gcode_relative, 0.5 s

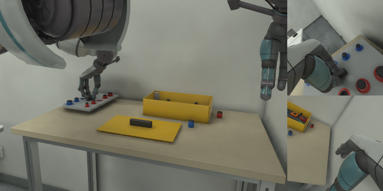R 444 -463 237, 0 0 -100, 100 0 0, 119, tips 21 -14 152, 30 130 154, 6 130 155. L 607 359 51, 0 0 -100, 22 -98 0, 8, tips 22 -43 153, 28 -71 154, 5 -71 154. Base. Camera -178 -529 351, 79 56 -25, 58 -81 2

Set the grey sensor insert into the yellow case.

T2 G91 G1 X2.8 Y-60.7 Z58.4 A-0.1 B-0.1 C-11.2 S0.0
